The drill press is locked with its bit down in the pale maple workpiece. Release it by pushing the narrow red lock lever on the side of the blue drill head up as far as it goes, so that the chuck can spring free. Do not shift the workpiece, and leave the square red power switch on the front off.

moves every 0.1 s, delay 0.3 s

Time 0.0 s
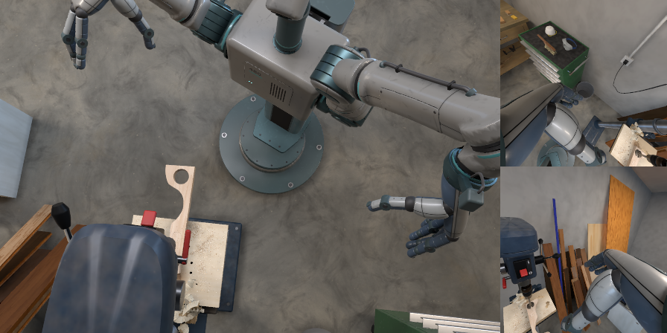C580 R447657323507580441412478459093t515490622i521603619m504605623r487605619l472601598e429697394 L558663255429568482436449557093t515510622i521397619m504395623r487394619l472398598e543683325

hold
Lt507496501i500497499m500499500
Lt534477501i501491496m500490498r500496499
Lt556447489i503477487m500481494r498486493l497496497
Lt553421470i505470479m500465482r497476485l494491493
Lt518412454i504473478m501469481r496470477l491485487
Lt486431460r497478480l491485485
Lt481465479i501497497m500491491r498492493l495494493
Lt488490496i501502502m500496496r499498498l498498498
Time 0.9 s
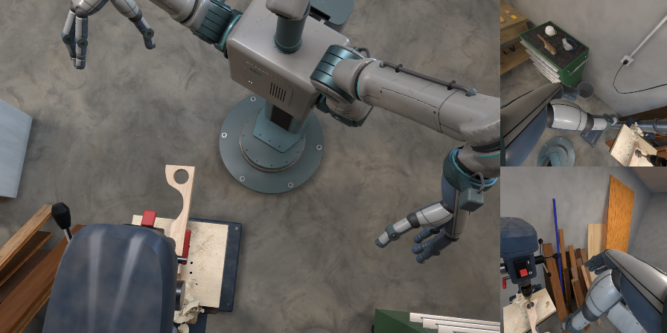C580 R447657323507580441412478459093t515490622i521603619m504605623r487605619l472601598e429697394 L558663255429568482436449557075t571465614i524376608m504376617r486381613l469395596e543683325

Lt496504508i501510509m500516512r500509509l500502502
Lt490511514i502518515m500571522r503551522l502521515
Lt481516515i502522516m501609489r507596502l511562515
Lt475517511i502516511m501596460r508598472l517581491
Lt481512507m501552453r508564451l516567469
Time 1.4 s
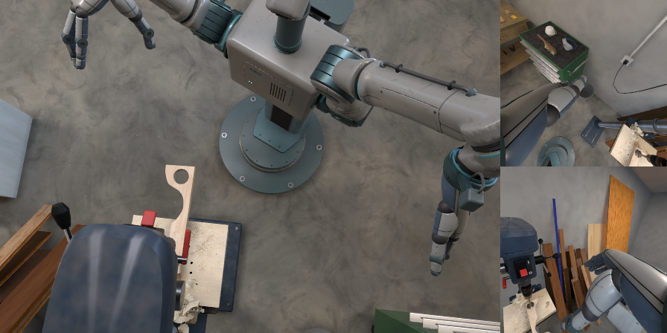C580 R447657323507580441412478459093t515490622i521603619m504605623r487605619l472601598e429697394 L558663255429568482436449557027t561401577i527363597m504354601r483362597l461383585e543683325

Lt491506502i500506503m500513477l512532468
Lt497502501m500503491
Lt500502499m500501495r500501497l502501495
L500502495498502500500r500501497l501501497
L501506489495505500500
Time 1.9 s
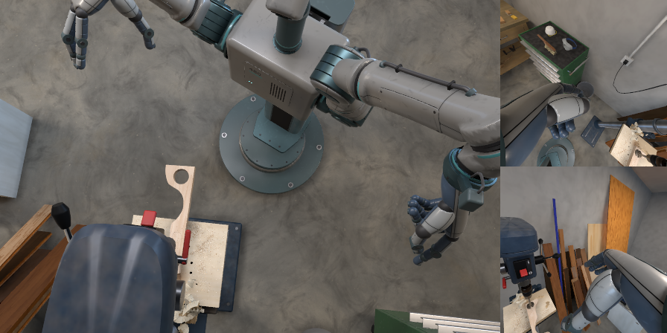C580 R447657323507580441412478459093t515490622i521603619m504605623r487605619l472601598e429697394 L558663255429568482436449557000t533420596i529387614m505470579r492473575l479469574e543683325

L501510482491508500500t500501499l501501497
L501512476488511499500t499500500
L500514473486512499500l501500497
L500515473486512500500e485512481
L500516474486512500500
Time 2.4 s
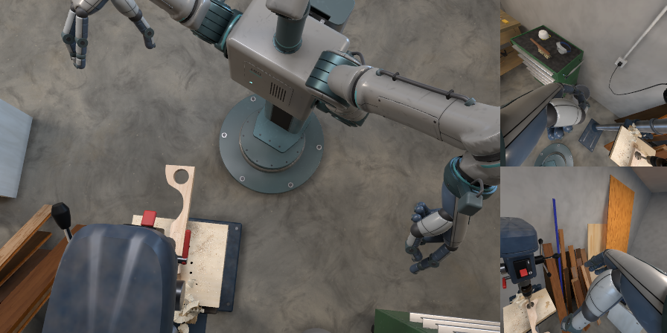C580 R447657323507580441412478459093t515490622i521603619m504605623r487605619l472601598e429697394 L558665251428567481440454565000t533422595i529390616m505471574r492474569l481471568e540685323

L499516474486512499500l501500498
L498517475486512499500l501500499
L497518476486512500500
L496519476486513500500e494511484
L495520477486512500500e495510485
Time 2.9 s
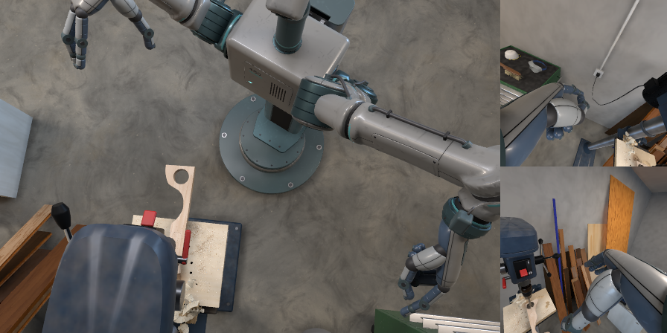C580 R447657323507580441412478459093t515490622i521603619m504605623r487605619l472601598e429697394 L558672238425563482456472585000t532422595i529390616m505471574r492474569l481471565e533690313

L493521479486512500500e497505493
L491522481486512500500e499501499
L488523485486512499500e500499502
L486523488486512499500e500498504
L484523492486512499500e501496506
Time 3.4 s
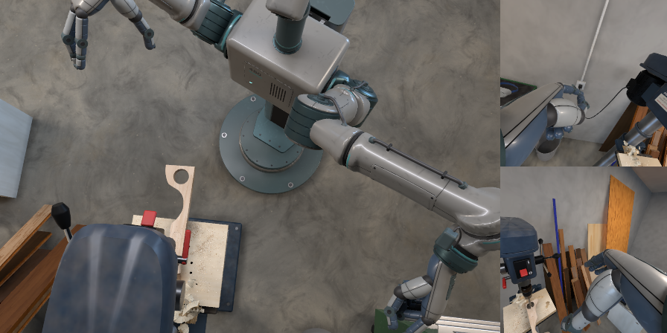C580 R447657323507581441412478459093t515490622i521603619m504605623r487605619l472601598e429697394 L555683224421559484480500598000t532422595i529390616m505471574r492474569l481472565e531694306

L482524496486512499500e502494509
L480522501486512499500e504493511
L479520505486513499500e506492511
L479518508487513500500e508491512
L478518510487513500500e511490513
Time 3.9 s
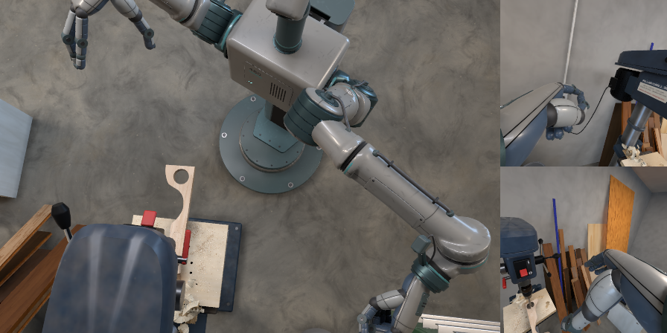C580 R447657323507581441412478459093t515490622i521603619m504605623r487605619l472601598e429697394 L547696218418556487503526597000t532422595i529390616m505471574r492474569l481472565e531693309

L478516512486512499500e513490513
L478514514486512499500e512491511
L478513515486513499500e512493508
L477512515486513499500e512494506
L477511515487513500500e510495505
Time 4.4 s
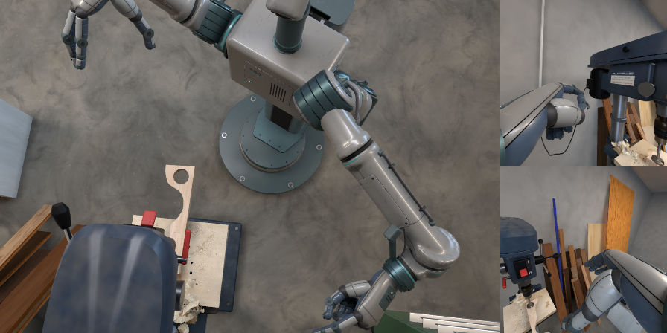C580 R447657323507580441412478459093t515490622i521603619m504605623r487605619l472601598e429697394 L535706222416554492524550583000t532422595i529390616m505471574r492474569l481472565e536688316

L478510515487512500500e511495504
L476509516486513499500e511495503
L476508517487513499500e507497501
L476507516487513500500e503499499
L476507515486513500500e506499499
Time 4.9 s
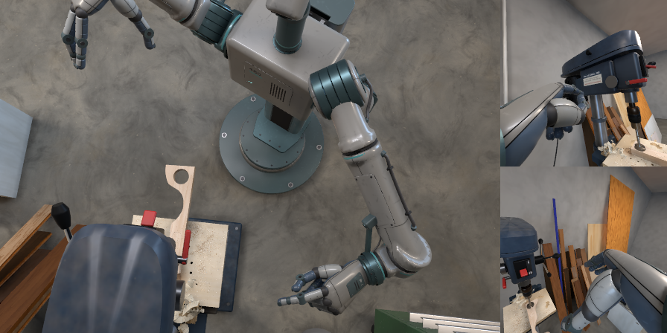C580 R447657323507580441412478459093t515490622i521603619m504605623r487605619l472601598e429697394 L522712231416554498542569560000t532422595i529390616m505471574r492474569l481472565e542685319

L475506514486513499500e508498499
L475504514487512499500e503500498
L474503513487512500500e502500496
L472503512487513500500e504500494
L474502509488512500500
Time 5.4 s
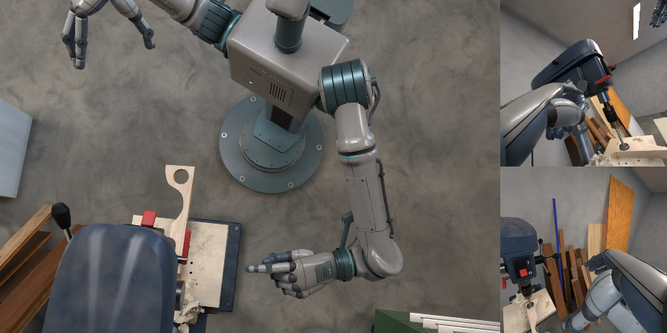C580 R447657323507580441412478459093t515490622i521603619m504605623r487605619l472601598e429697394 L509716240417555504554579528000t532422595i529390616m505471574r492474569l481472565e545684319

L479502505490509500500
L487501502494505500500
L495500501497502500500
hold
hold
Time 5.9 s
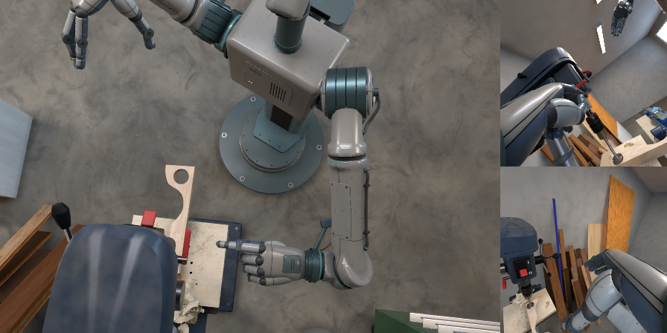C580 R447657323507580441412478459093t515490622i521603619m504605623r487605619l472601598e429697394 L495717245418557508557582497000t532422595i529390616m505471574r492474569l481472565e545684316

L498499500
L490496501
L481493502e500499504
L475493504e500499504
L475495504e499499503
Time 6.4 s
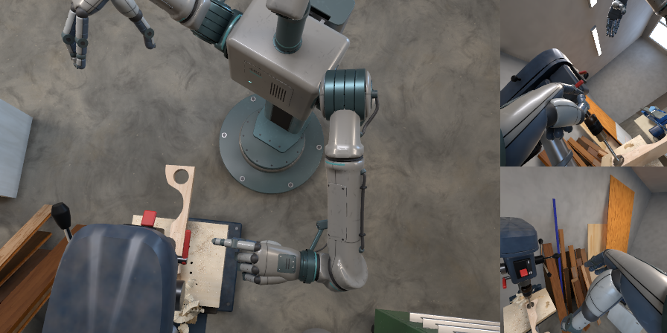C580 R447657323507580441412478459093t515490622i521603619m504605623r487605619l472601598e429697394 L494717245418557508557582494000t532422595i529390616m505471574r492474569l481472565e545685316

L481495503e498500503
L489492501500500500500
L495489501
L499485501
L501483501
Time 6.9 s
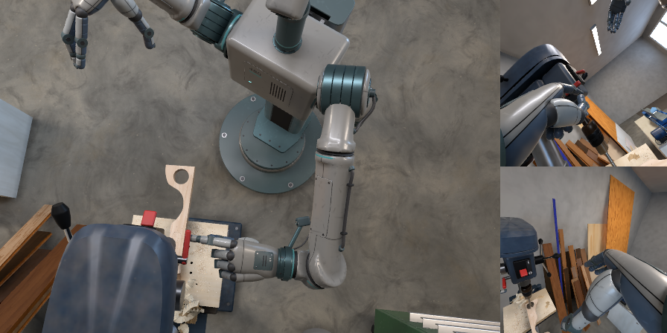C580 R447657323507580441412478459093t515490622i521603619m504605623r487605619l472601598e429697394 L482714247418557508557582494000t532422595i529390616m505471574r492474569l481472565e544684318

L501482500i501496498
L500483498
L499484496i500495498
L499487493i500494498
L499489491
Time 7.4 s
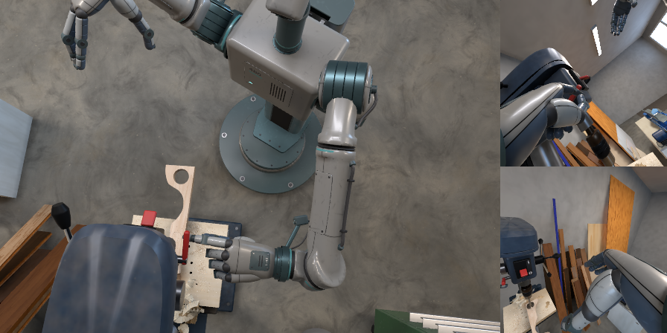C580 R447657323507580441412478459093t515490622i521603619m504605623r487605619l472601598e429697394 L481707247419558509557582494000t532422595i529394617m505471574r492474569l481472565e545684320

L499492492e497502494
L499495493i499497498
L499496495i499497498
L500497496i498497499
Li497496499
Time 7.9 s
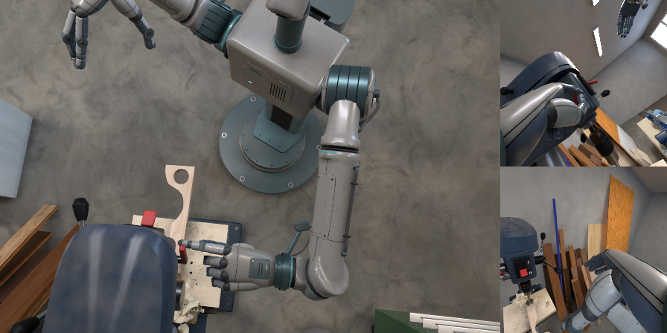C580 R447657323507580441412478459093t515490622i521603619m504605623r487605619l472601598e429697394 L481700244419558509557582494000t532422595i530389615m505471574r492474569l481472565e545684317

L500499497
Li496495498
L500500497
L501501498i495495497
L505503504
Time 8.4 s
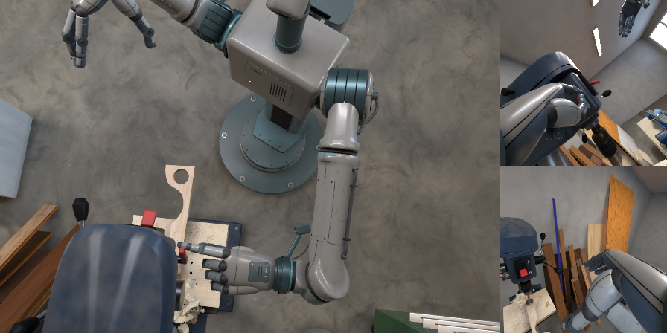C580 R447657323507580441412478459093t515490622i521603619m504605623r487605619l472601598e429697394 L481699243419558508557582493000t532422595i531390616m505471574r492474569l481472565e545684316

L513505509i495496498
L526507506i496498499
L539509500i501502501e518496500
L548512494i503504502e522498493
L549514491e525499489
L542513490e523500489
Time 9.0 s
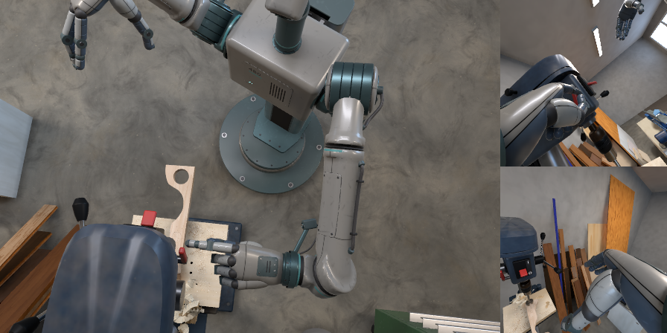C580 R447657323508580441412478459093t515490622i521603619m504605623r487605619l472601598e429697394 L486701245418557508557582494000t532422595i526385614m505471574r492474569l481472565e549683319

L532511493
L517506497
hold
L500500500
hold
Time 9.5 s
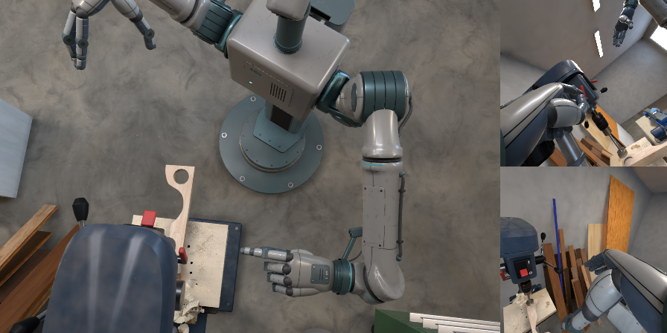C580 R447657323507580441412478459093t515490622i521603619m504605623r487605619l472601598e429697394 L509707241418557508557582494000t532422595i529389616m505471574r492474569l481472565e560682314

hold
L500500500
hold
hold
hold
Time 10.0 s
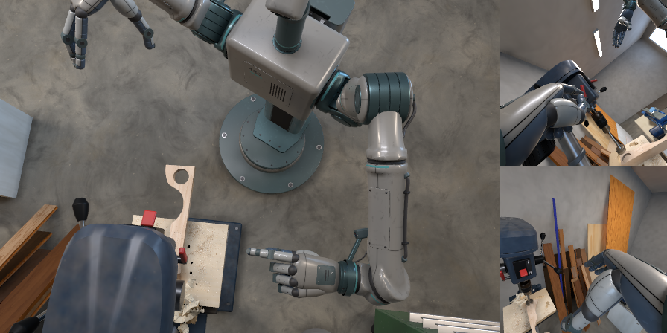C580 R447657323507580441412478459093t515490622i521603619m504605623r487605619l472601598e429697394 L511708241419557509557582494000t532422595i529389616m505471574r492474569l481472565e561682314

hold
hold
hold
hold
hold
